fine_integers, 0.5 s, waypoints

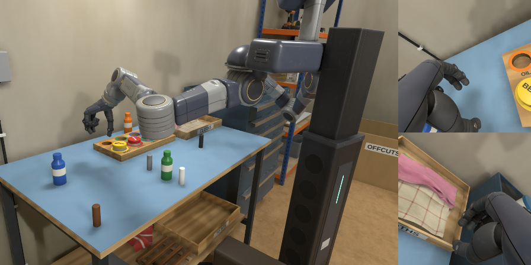R 594 -157 168, 14 -1 -99, 96 23 13, 24, tips 15 27 124, 21 66 125, 4 66 125, -12 67 122, -27 69 109. L 477 522 132, 1 0 -100, -81 -59 -1, 57, tips 15 -10 124, 23 -83 125, 6 -83 125, -10 -40 67, -22 -39 60. Base. Camera -520 827 501, 75 -57 -33, -59 -81 7
59385,-15711,16754,18739,23772,1231,2378,1511,2743,12419,2082,6601,12522,378,6640,12517,-1249,6682,12172,-2731,6884,10877,47668,52169,13240,-27904,14274,-68,5747,1514,-1038,12438,2349,-8287,12523,580,-8283,12499,-1005,-4014,6652,-2162,-3942,5979,0,0,0

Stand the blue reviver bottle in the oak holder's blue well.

59387,-15714,16756,18744,23775,1241,2331,1518,2723,12422,2079,6606,12520,381,6646,12514,-1246,6687,12169,-2720,6914,10917,39790,68358,12099,-28751,12598,-40,5689,1528,-1014,12438,2378,-8280,12523,582,-8290,12494,-1008,-4013,6660,-2094,-3951,5915,-2,3,0
